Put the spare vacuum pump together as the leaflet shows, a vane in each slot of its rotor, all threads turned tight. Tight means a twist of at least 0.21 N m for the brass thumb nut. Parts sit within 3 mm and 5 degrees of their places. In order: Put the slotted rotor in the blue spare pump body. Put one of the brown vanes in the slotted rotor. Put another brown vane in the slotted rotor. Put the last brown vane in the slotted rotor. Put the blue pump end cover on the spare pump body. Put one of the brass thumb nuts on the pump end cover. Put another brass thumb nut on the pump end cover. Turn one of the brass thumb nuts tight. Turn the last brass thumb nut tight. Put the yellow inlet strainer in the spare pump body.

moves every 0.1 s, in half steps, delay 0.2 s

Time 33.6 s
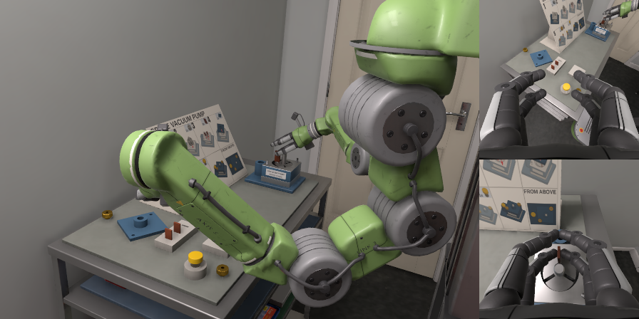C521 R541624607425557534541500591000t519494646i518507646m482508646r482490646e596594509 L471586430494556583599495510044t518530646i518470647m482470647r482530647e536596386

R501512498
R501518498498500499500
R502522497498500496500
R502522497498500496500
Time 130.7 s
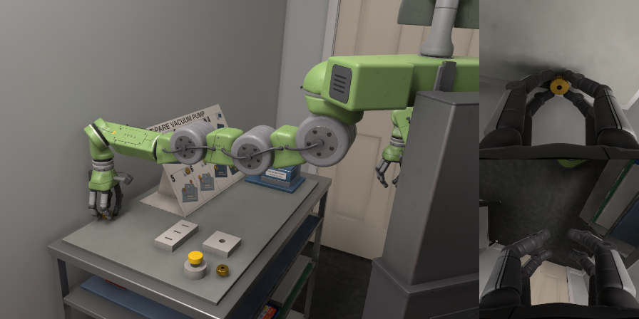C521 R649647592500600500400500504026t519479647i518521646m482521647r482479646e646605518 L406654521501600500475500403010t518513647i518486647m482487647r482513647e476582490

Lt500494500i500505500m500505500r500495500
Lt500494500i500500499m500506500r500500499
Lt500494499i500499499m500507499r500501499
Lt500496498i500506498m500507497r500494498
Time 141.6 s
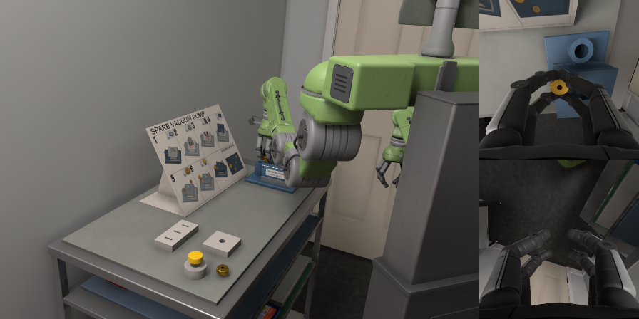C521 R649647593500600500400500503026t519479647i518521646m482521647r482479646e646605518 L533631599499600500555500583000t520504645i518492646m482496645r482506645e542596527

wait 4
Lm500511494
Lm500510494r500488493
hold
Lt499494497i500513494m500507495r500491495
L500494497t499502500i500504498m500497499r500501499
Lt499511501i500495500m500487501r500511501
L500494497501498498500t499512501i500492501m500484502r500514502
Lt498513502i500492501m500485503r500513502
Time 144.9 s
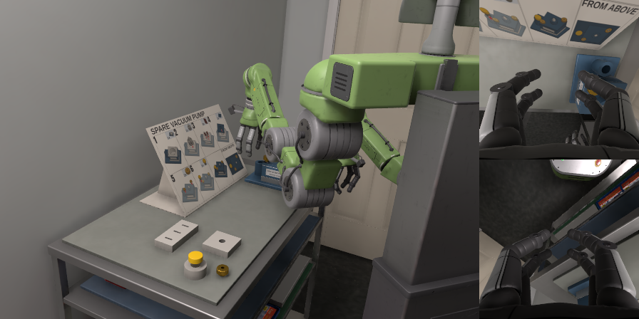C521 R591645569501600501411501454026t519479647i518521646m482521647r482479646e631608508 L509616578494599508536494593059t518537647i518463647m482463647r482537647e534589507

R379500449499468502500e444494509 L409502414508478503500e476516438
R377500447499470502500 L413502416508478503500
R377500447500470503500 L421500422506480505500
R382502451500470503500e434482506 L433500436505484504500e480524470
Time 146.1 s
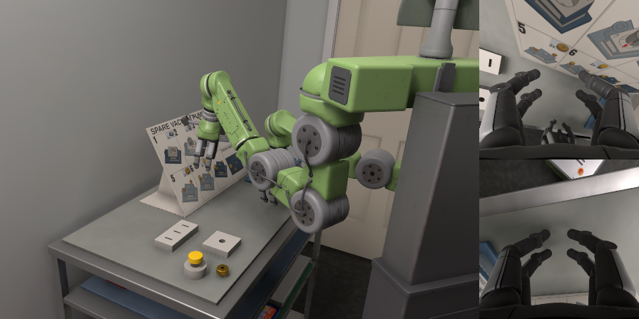C521 R536646546501600500442500419026t519479647i518521646m482521647r482479646e602602511 L478617550488598516512486598060t518538647i518462647m482462647r482538647e526597488

hold
hold
L504498501
hold
hold
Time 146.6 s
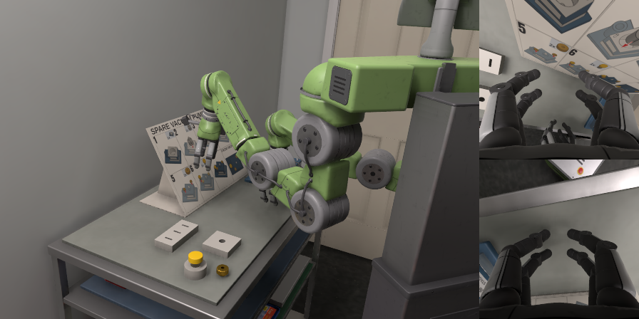C521 R536646546500600500442500419026t519479647i518521646m482521647r482479646e602602511 L478617550488598516512486598060t518538647i518462647m482462647r482538647e526597488

hold
hold
R501488498e499494502 L502488497e500490500
R501472498e497482500 L504472498e500474500
R504458498e499468502 L503458500e499462502
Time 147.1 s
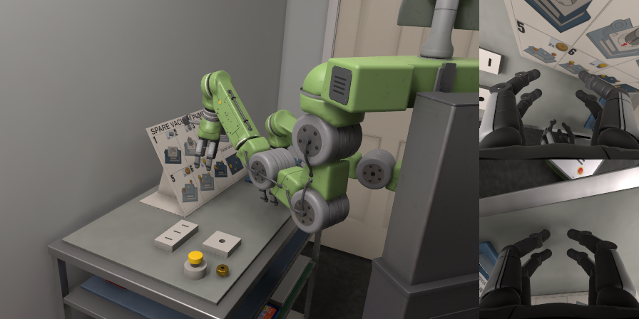C521 R536644546500600500442500419026t519479647i518521646m482521647r482479646e602602511 L479615550488598516512486598060t518538647i518462647m482462647r482538647e526596488

R504456498e499462502 L503454500e498460503
R504460498e499460502 L502458497e499462502
R503460500e499460502 L504460498e499462502
R503460500e499460502 L503460500e499462502
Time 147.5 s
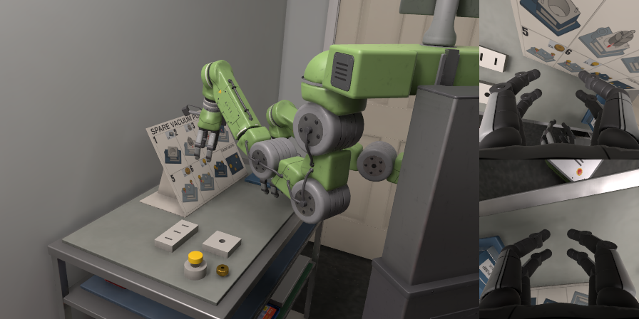C521 R536637546500600500442500419026t519479647i518521646m482521647r482479646e602594511 L479607550487598516512486598060t518538647i518462647m482462647r482538647e526587488

R501460498e499460502 L503458500e499462502
R502460497e499462502 L502460497e499462502
R504462498e499464502 L502462497e500464500
R503470500e500468500 L504470498e500470500
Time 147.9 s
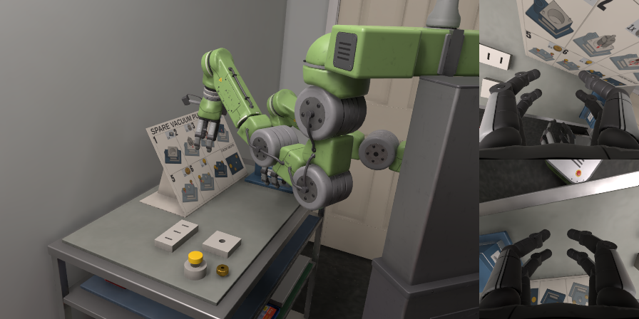C521 R536627546500600500442500419026t519479647i518521646m482521647r482479646e601586511 L479598550488598516512486598060t518538647i518462647m482462647r482538647e526579488

R503484500e502478501 L503482500e502484501
Re499494502
hold
hold
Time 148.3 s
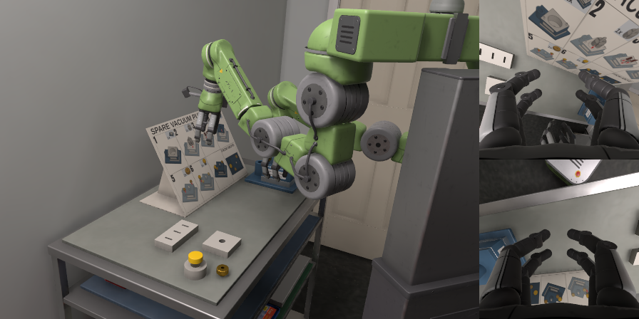C521 R536625546500600500442500419026t519479647i518521646m482521647r482479646e602581511 L479596550488598516512486598060t518538647i518462647m482462647r482538647e526575488

Re500498500 Le502500501
hold
hold
hold
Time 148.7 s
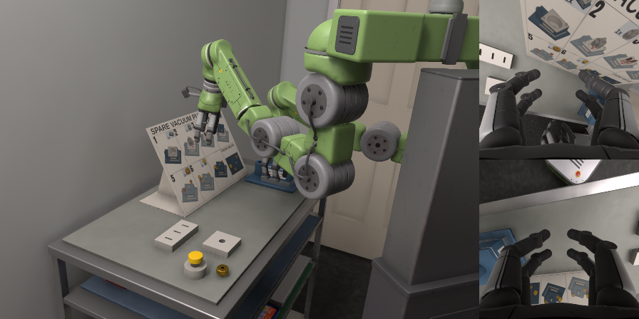C521 R536625546500600500442500419026t519479647i518521646m482521647r482479646e602581511 L478596550488598516512486598060t518538647i518462647m482462647r482538647e527575488

B499500505
B498500515
B497500527
B495501538
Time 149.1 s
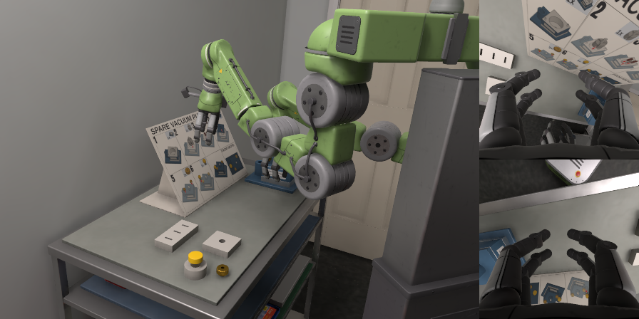C521 R535625545500600500443500418026t519479647i518521646m482521647r482479646e601581510 L477596548487598515511486598060t518538647i518462647m482462647r482538647e526575487

B494501549
B493501558
B492500566
B490500572
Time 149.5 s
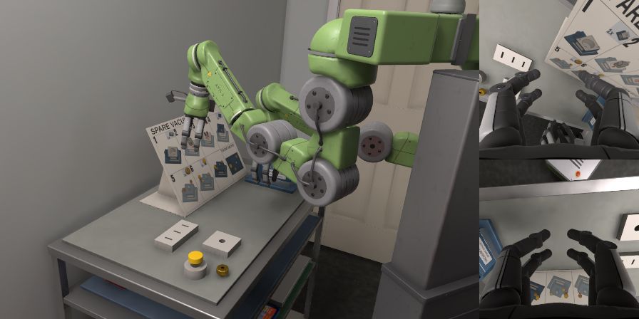C521 R523625532500600500455500411026t519479647i518521646m482521647r482479646e594581507 L466595527485598514497486599060t518538647i518462647m482462647r482538647e523575473

B490500577
B490501580
B490501582
B490501581
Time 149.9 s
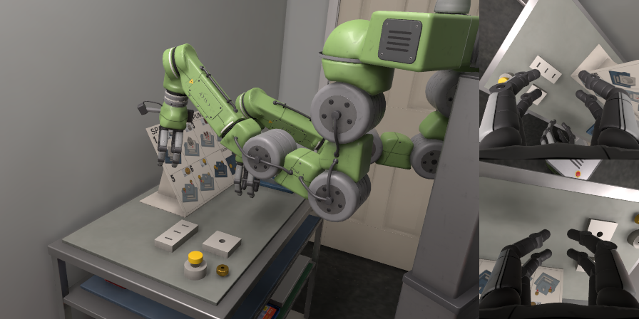C521 R509625509500600500476500403026t519479647i518521646m482521647r482479646e583581499 L454595491483598510475486596060t518538647i518462647m482462647r482538647e522575451

B490500578
B490500573
B491501568
B493501561
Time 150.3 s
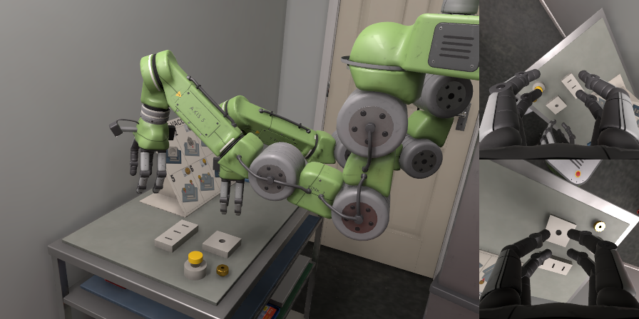C521 R499625478500600500501500400026t519479647i518521646m482521647r482479646e575581489 L451596447481598505452486587060t518538647i518462647m482462647r482538647e525575428

B494501552
B495500541
B496500530
B498500519
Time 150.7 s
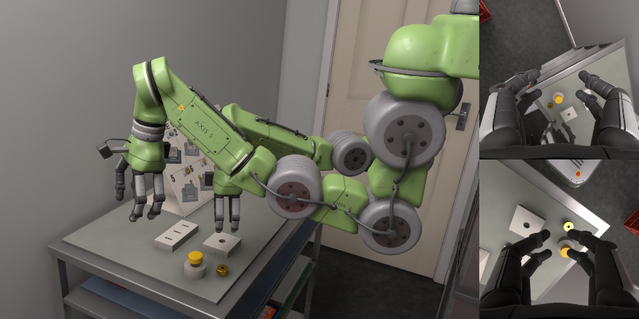C521 R498625462500600500514500401026t519479647i518521646m482521647r482479646e570581482 L454596425480598503441486580060t518538647i518462647m482462647r482538647e531575414

hold
hold
hold
hold
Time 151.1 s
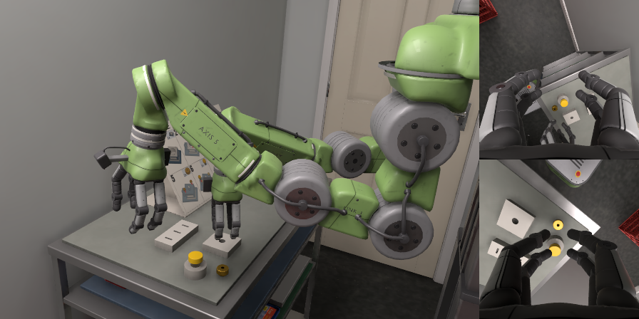C521 R497625458500600500517500402026t519479647i518521646m482521647r482479646e569581480 L455595420480598502439486578060t518538647i518462647m482462647r482538647e532575411

hold
hold
hold
hold
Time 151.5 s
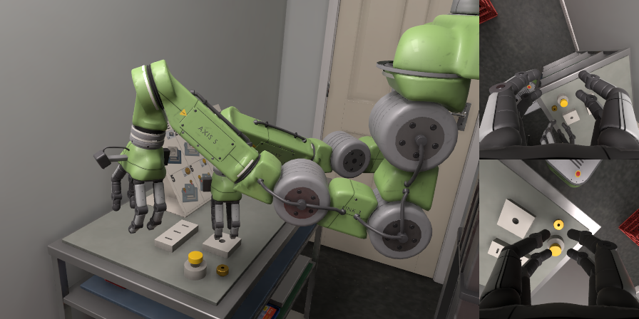C521 R497625458500600500517500401026t519479647i518521646m482521647r482479646e569581480 L455595420480598502439486578060t518538647i518462647m482462647r482538647e532575411

L503498502
hold
hold
R504510501 L503504490500498500500
R504528501 L503514472500494500500
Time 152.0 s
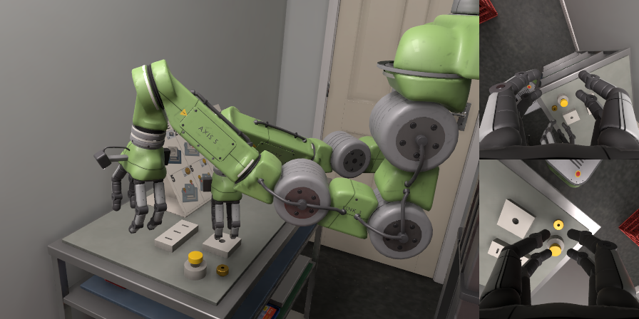C521 R497625458500600500517500401026t519479647i518521646m482521647r482479646e569581480 L455595420480598502439486578060t518538647i518462647m482462647r482538647e532575411

R503548502 L501534454500490500500
R502562501 L501556444500488500500
R502566501 L501570444499488502500
R503560502 L501570451499488502500
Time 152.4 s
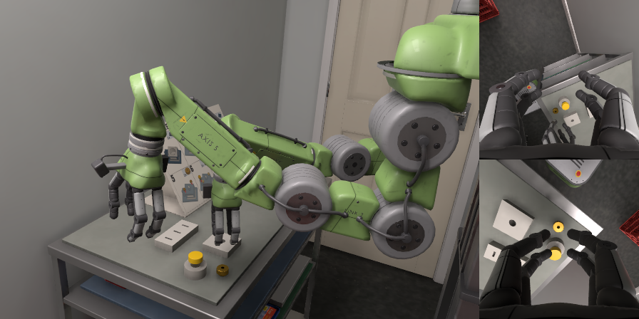C521 R497632458500600500517500401026t519479647i518521646m482521647r482479646e570587480 L454601413480598501435486574060t518538647i518462647m482462647r482538647e533581408

R503546502 L502558460500488500500
R503536502 L504544468500490500500
R503520502 L504526481499494502500
R504508501
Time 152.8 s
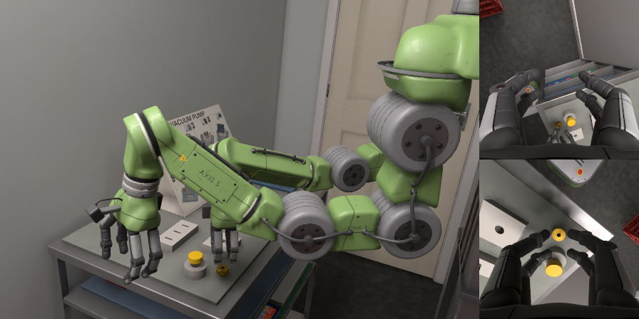C521 R497644458501600500517500401026t519479647i518521646m482521647r482479646e571592481 L454614403480598500428486568060t518538647i518462647m482462647r482538647e534591405

hold
hold
hold
L503498500
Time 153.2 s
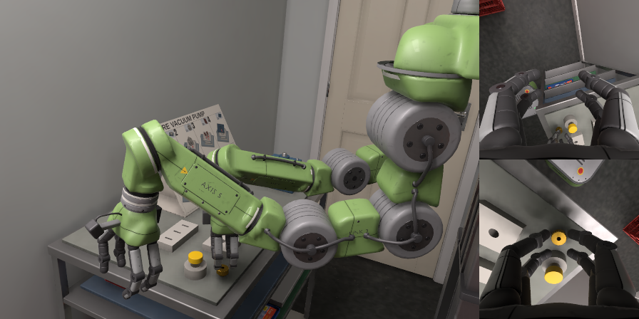C521 R498646459500600500517500401026t519479647i518521646m482521647r482479646e571593481 L454617401480598499427486567060t518538647i518462647m482462647r482538647e535592404

R502500501
R502510501
R500518503
R502524501499500502500
R502524501t500504500i500497500m500497500r500503500
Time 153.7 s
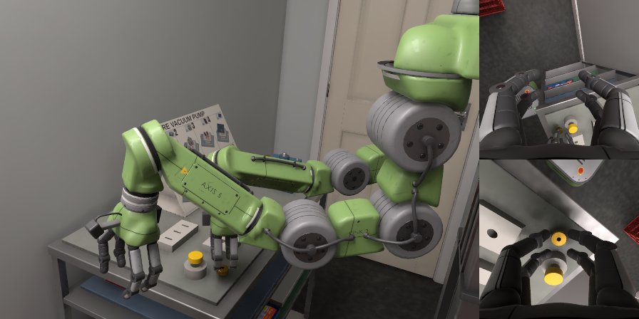C521 R497648459500600500517500402026t519479647i518521646m482521647r482479646e571593481 L454617401480598499427486567060t518538647i518462647m482462647r482538647e535592404

R503522500t500506500i500495500m500495500r500505500
R503518500
Rt500506500i500495500m500495500r500505500
Rt500506500i500495500m500495500r500505500
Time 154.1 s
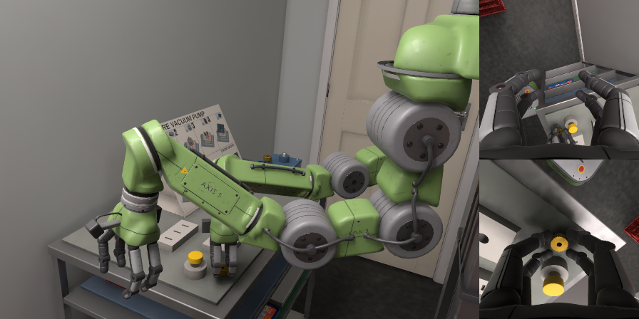C521 R497653458500600500517500401017t519484647i518517647m482517647r482483646e571596481 L454617401480598499427486567060t518538647i518462647m482462647r482538647e535592404

Rt500506500i500495500m500495500r500505500
Rt500506500i500495500m500495500r500505500
Rt500506499i500495500m500495500r500505500
Rt500506499i500498500m500494500r500505500
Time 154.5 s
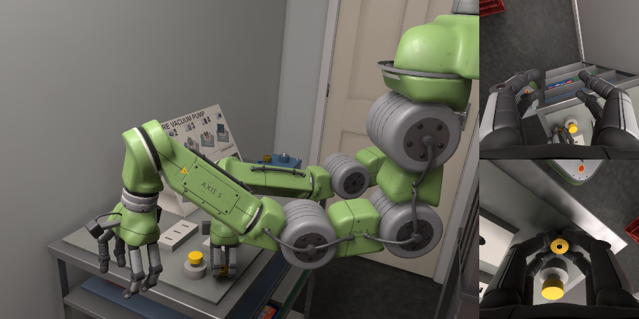C521 R497653458500600500517500401005t519491647i518512647m482512647r482488647e571596481 L454617401480598499427486567060t518538647i518462647m482462647r482538647e535592404

R502500501i500500499m500494500r500501500
Ri500500499m500493499r500500499
Rt499504498i500493498m500494497r500506498
Rt499507496i500488495m500489494r500511495
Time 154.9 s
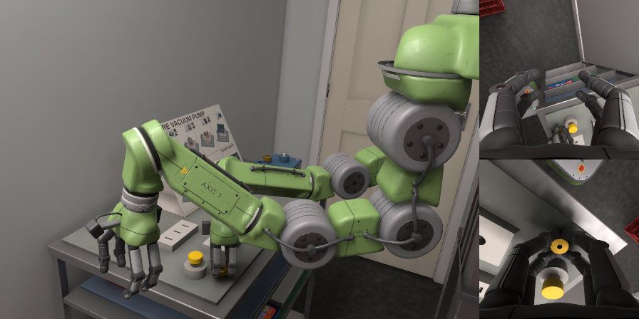C521 R497653459500600500517500401003t519493647i518512647m482510648r482489647e571596481 L454617401480598499427486567060t518538647i518462647m482462647r482538647e535592404

Rt499510495i500484494m500486493r500516494
Rm500486493
R502496501
R503488502
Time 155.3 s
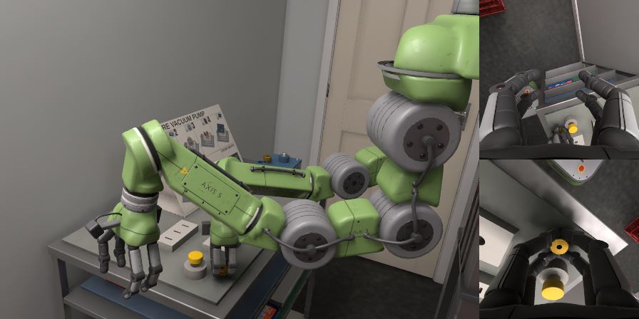C521 R497653459500600500517500401000t519494646i518510646m482508646r482492646e571596481 L454617401480598499427486567060t518538647i518462647m482462647r482538647e535592404

R505480506
R512470521500494500500
R519460541500488500500
R534456572500484500500
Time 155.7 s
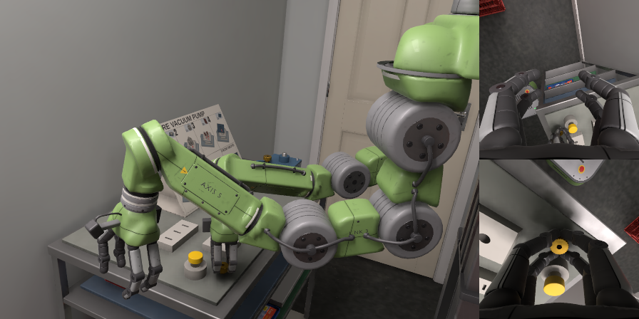C521 R498650460500600500519500402000t519494646i518510646m482507646r482492646e572595482 L454617401480598499427486567060t518538647i518462647m482462647r482538647e535592404

R544458596500480500500
R550462608500476500500
R552464612501476498500e540504540
R551468614501476498500
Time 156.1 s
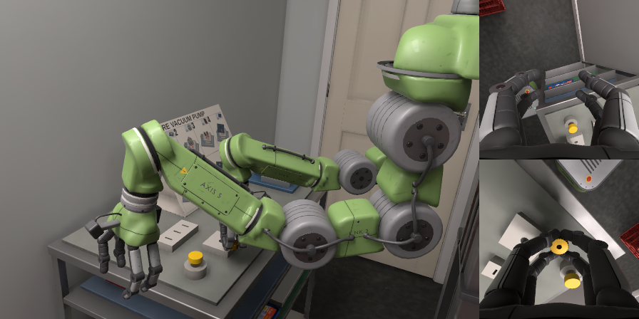C521 R506642478499600499532500405000t520495646i518510646m482507646r482493646e581595489 L454617401480598499427486567060t518538647i518462647m482462647r482538647e535592404

R551470614501476498500
R551470614501476498500
R552472615501476498500
R551474617501476498500
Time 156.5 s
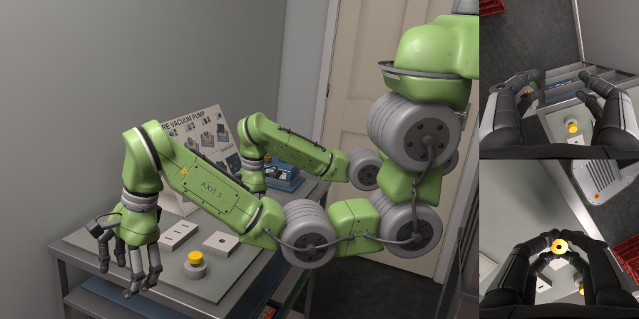C521 R516635502499600499548500412000t520495646i518510646m482507646r482493646e590596496 L454617401480598499427486567060t518538647i518462647m482462647r482538647e535592404

R551476617501476498500
R552476615501476498500
R552476615501476498500
R552476615501476498500
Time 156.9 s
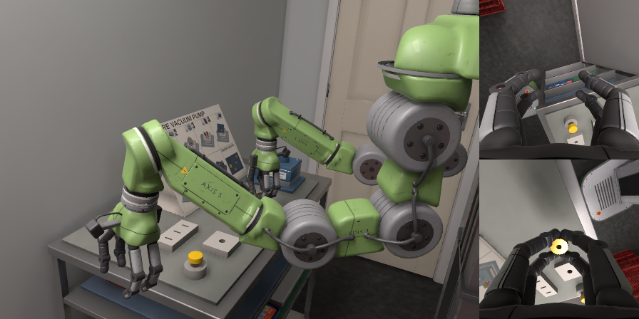C521 R526630525500600499562499422000t520495646i518510646m482507646r482493646e595594502 L454617401480598499427486567060t518538647i518462647m482462647r482538647e535592404

R552478615503476500500
R552480615502476501500
R552480615500476500500
R553480618503476500500
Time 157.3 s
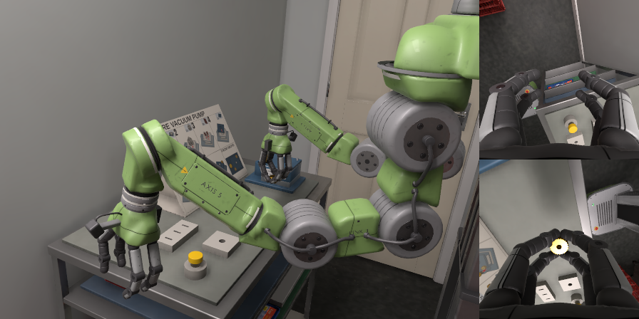C521 R536626549500600499575499434000t520495646i518510646m482507646r482493646e596591509 L454617401480598499427486567060t518538647i518462647m482462647r482538647e535592404

R553482618503476500500
R552484615503476500500
R552484615502476501500e492480566
R552486615502476501500e495476568
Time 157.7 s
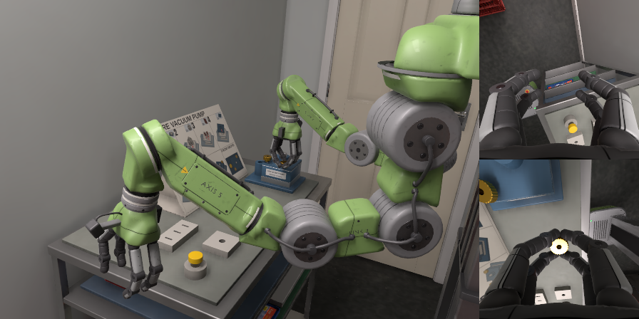C521 R547622574500600499585499448000t520495646i518509646m482507646r482493646e594587520 L454617401480598499427486567060t518538647i518462647m482462647r482538647e535592404

R551488614503476500500e494478572
R550494608503476500500e498486570
R545500597503478500500e498496568 Le497500500
R535508575503484500500
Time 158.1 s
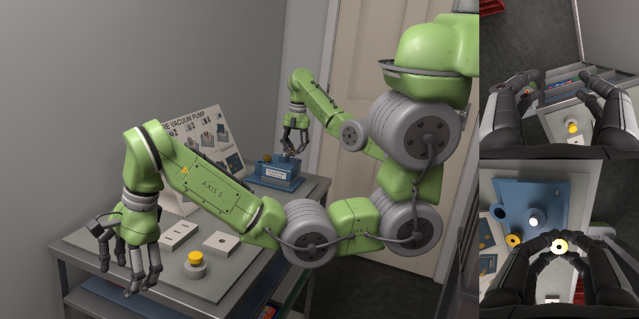C521 R557621597500600499593499464000t520495646i518509646m482507646r482493646e593582534 L454617401480598499427486567060t518538647i518462647m482462647r482538647e535592404

R522516551502490501500
R512526524502494501500
R504530505
R501520496503500500500
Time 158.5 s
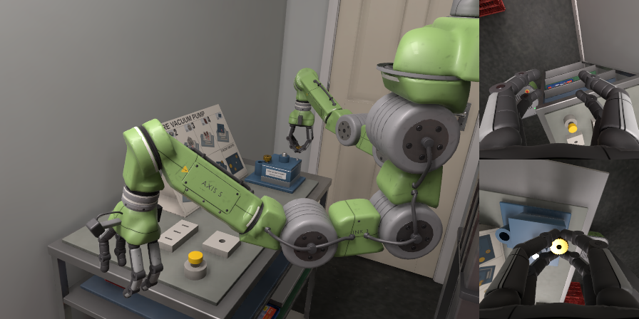C521 R562624609500600498596499472000t520495646i518509646m482507646r482493646e594584543 L454617401480598499427486567060t518538647i518462647m482462647r482538647e535592404

hold
hold
hold
hold
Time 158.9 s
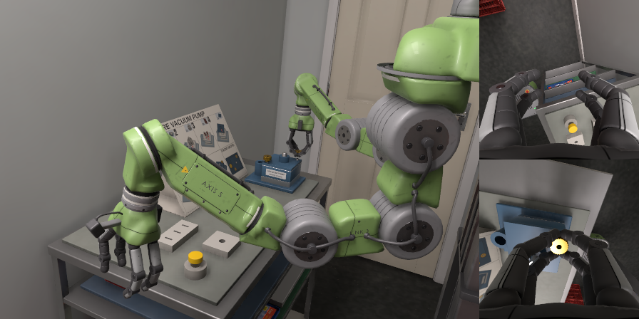C521 R562627609500600499596499472000t520495646i518509646m482507646r482493646e594587542 L454617401480598499427486567060t518538647i518462647m482462647r482538647e535592404

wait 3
R500502497
R498506499
hold
R501500498
hold
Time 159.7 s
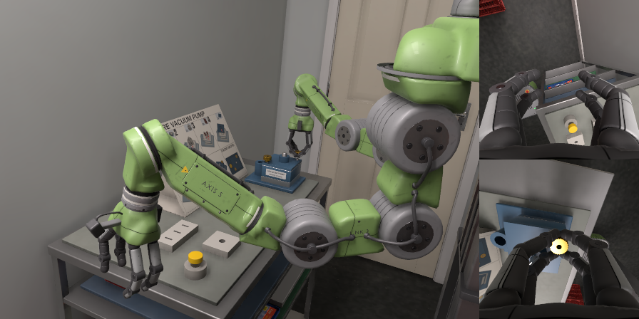C521 R562628609500600499596500472000t520495646i518509646m482507646r482493646e593587542 L454617401480598499427486567060t518538647i518462647m482462647r482538647e535592404

hold
R502498497502500501500
R504502498
R503504500
R501504498
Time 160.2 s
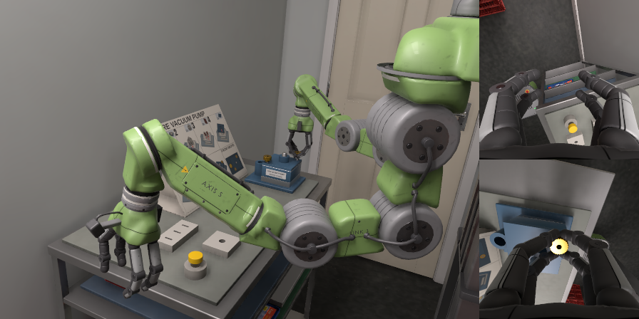C521 R562628609500600500596500472000t520495646i518509646m482507646r482493646e594588542 L454617401480598499427486567060t518538647i518462647m482462647r482538647e535592404

R501504498
R501506498
hold
hold
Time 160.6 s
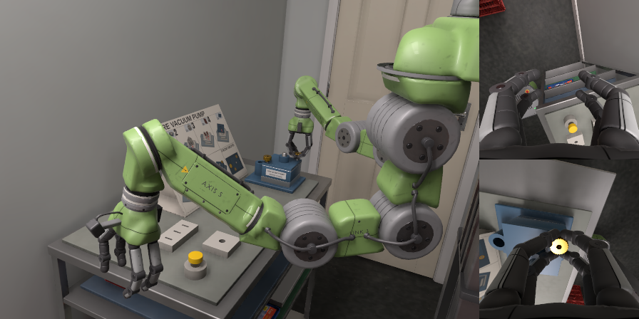C521 R562630609500600500596500472000t520495646i518509646m482507646r482493646e594589542 L454617401480598499427486567060t518538647i518462647m482462647r482538647e535592404

R501500498
hold
R501500498500508500500t499510495i500484493m500487493r500514493
R501500498500546500500m500485493r500515493
R501500498500588500500t499511495i500483493
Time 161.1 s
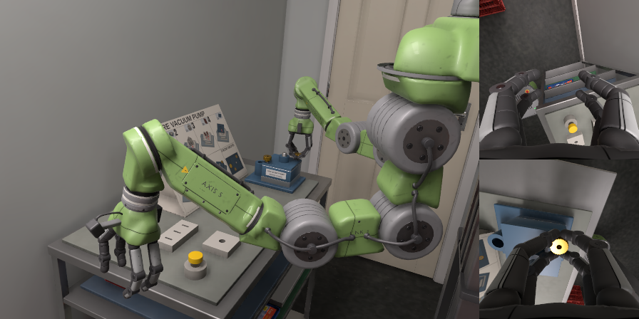C521 R562630609500600500596500472000t520495646i518509646m482507646r482493646e594589542 L454617401480598499427486567060t518538647i518462647m482462647r482538647e535592404

R503500500500610500500
R504498498500616500500
R504498498500616500500i500483492r500515492
R504500498500616500500
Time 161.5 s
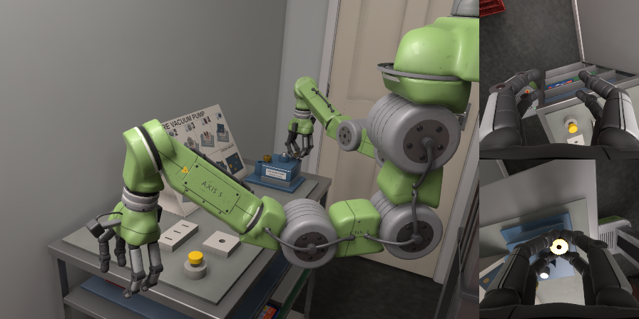C521 R562630609500600500561500421000t520495646i518509646m482506646r482493646e594585541 L454617401480598499427486567060t518538647i518462647m482462647r482538647e535592404

R504500498500616500500
R504498498500616500500
R504498498500616500500
R502498497500616500500
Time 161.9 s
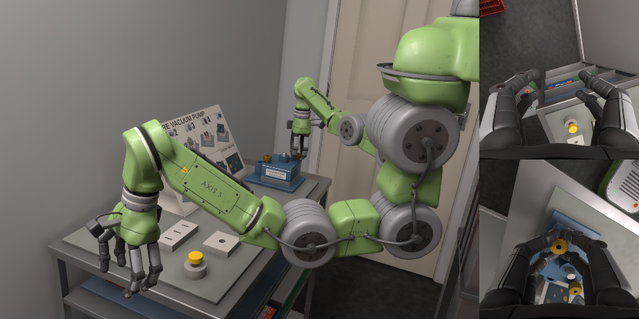C521 R562630609500600500472500404000t520495646i518508646m482506646r482493646e595580540 L454617401480598499427486567060t518538647i518462647m482462647r482538647e535592404

R504498495500616500500
R504498495500614500500e500496500
R504498495500614500500e499502502
R504498495500616500500e499504502
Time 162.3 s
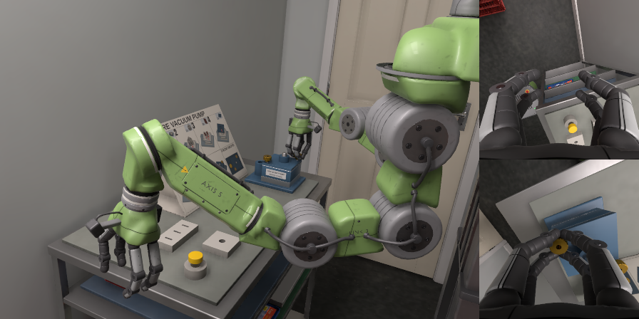C521 R562630609500600500415500448000t520495646i518508646m482506646r482493646e595577539 L454617401480598499427486567060t518538647i518462647m482462647r482538647e535592404

R504498495500616500500e499502502
R502498494500616500500e500500500
R502498494500616500500e499502502
R502498494500616500500e497500500
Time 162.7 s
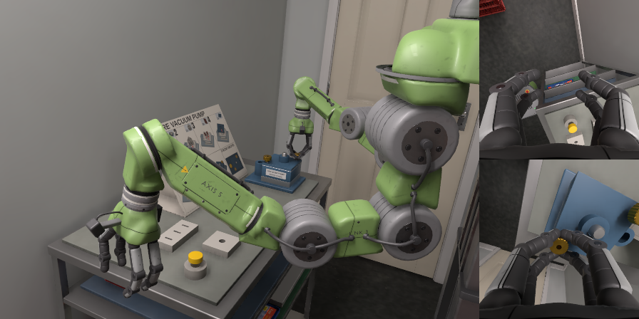C521 R562630609500600500404500528000t520496646i518509646m482506646r482493646e595577539 L454617401480598499427486567060t518538647i518462647m482462647r482538647e535592404

R501498496500614500500e499500502
R501498496500614500500e499502502
R501498496500616500500e497500500
R501498496500616500500e497504500 Le497498500
